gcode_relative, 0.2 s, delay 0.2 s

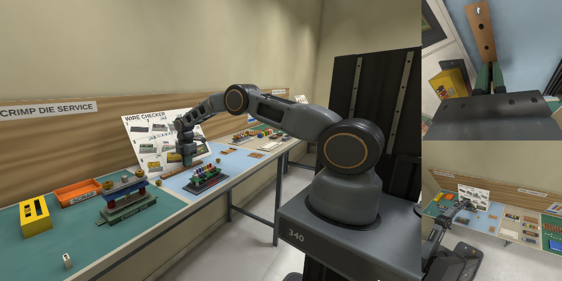R 105 -617 29, 0 0 -100, -12 99 0, 8. Base. Camera 572 111 366, -63 -74 -26, -76 65 -3

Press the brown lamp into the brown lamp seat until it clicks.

G91 G1 X-0.1 Y16.5 Z20.9 A0.1 B0.0 C1.0 S0.0
